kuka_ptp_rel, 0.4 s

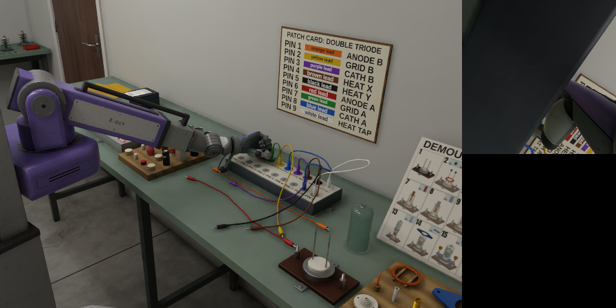R joints 24 64 73 -154 -20 73, 673 -351 71, 33 -93 -17, 94 33 0, 0, tips 18 37 104, 19 59 104, 7 33 75, -8 29 67, -17 31 60. Torso joints 714. Base. Camera -468 -1060 708, 71 56 -43, 63 -78 1

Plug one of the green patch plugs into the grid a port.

PTP_REL {A1 -0.02, A2 -0.17, A3 1.2, A4 -0.15, A5 -0.16, A6 0.17}
